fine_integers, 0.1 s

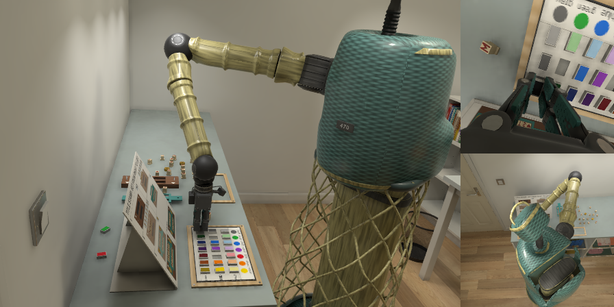R 499 -320 44, -3 -5 -100, 57 82 -5, 18. Base. Camera 1267 560 799, -66 -65 -37, -73 68 9
49865,-32016,4386,-9289,-29843,826,1818,0,0,0

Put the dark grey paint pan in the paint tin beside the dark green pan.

49881,-32064,3951,-9273,-29862,817,29,3,0,-2
